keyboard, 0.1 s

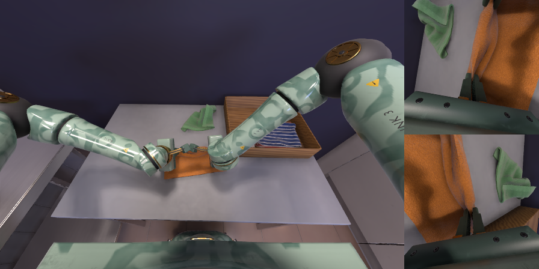R 42 500 310, -9 81 57, -8 -58 81, 7. L -113 500 297, 15 79 59, 7 59 -81, 5. Base. Head 0 52. Camera 1338, 0 79 62, 100 0 0

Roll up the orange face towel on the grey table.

R> r1 x3 L> r1 x1
